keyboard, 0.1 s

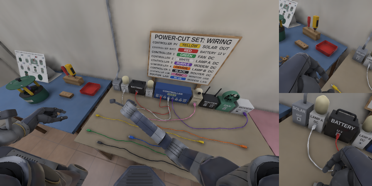R -103 587 400, -33 94 10, 29 0 96, 12, tips 15 28 124, 15 66 126, 6 44 75, -10 40 66, -22 39 59. L -382 411 247, 56 70 45, 62 0 -78, 12, tips 15 -28 125, 15 -66 125, 6 -44 75, -10 -40 66, -22 -39 59. Base. Head 0 46. Camera 673, 0 72 70, 100 0 0

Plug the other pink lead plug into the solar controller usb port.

R> d6 f1 s2 L> x1
